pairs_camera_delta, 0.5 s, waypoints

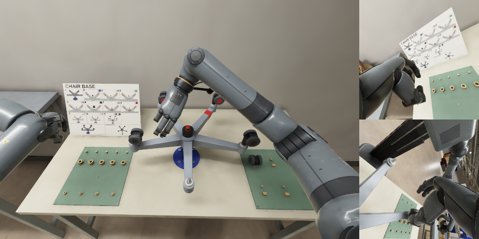R -53 16 558, -46 54 70, -27 67 -69, 64, tips 16 6 123, 27 87 125, 6 87 124, -13 40 67. L -439 60 603, 0 72 69, 34 65 -68, 10, tips 18 -28 108, 26 -65 109, 6 -43 75, -13 -41 67. Base. Head -10 43. Camera 717, 0 -73 -68

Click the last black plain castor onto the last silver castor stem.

R: position x=+192 y=+7 z=-7 rotation rx=-1.4 ry=+16.4 rz=+12.2 grip=+1 thumb thumb_x=+0 thumb_y=-1 thumb_z=+0 index index_x=+0 index_y=+1 index_z=+0 middle middle_x=+0 middle_y=+0 middle_z=+0 ring ring_x=+0 ring_y=+0 ring_z=+0 | L: position x=+0 y=+0 z=+0 rotation rx=+0.0 ry=-0.1 rz=+0.0 thumb thumb_x=+0 thumb_y=+1 thumb_z=+0 index index_x=+0 index_y=+0 index_z=+0 middle middle_x=+0 middle_y=+0 middle_z=+0 ring ring_x=+0 ring_y=+0 ring_z=-1 | base forward=+0 left=+0 turn_left=+0.0
